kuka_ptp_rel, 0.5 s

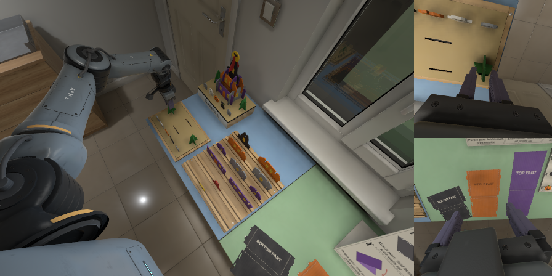R joints -35 129 8 125 -46 9 143, 370 -385 254, 0 0 -100, 0 -100 0, 94. L joints 76 61 -114 55 -56 14 81, 455 617 79, 0 0 -100, 16 99 0, 28. Torso joints 549. Base. Head 47 63. Camera 203 47 838, 31 34 -89, 74 -68 0

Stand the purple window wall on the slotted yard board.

L: PTP_REL {A1 2.26, A2 1.62, A3 0.53, A4 2.27, A5 -2.35, A6 -1.14, A7 -0.31}
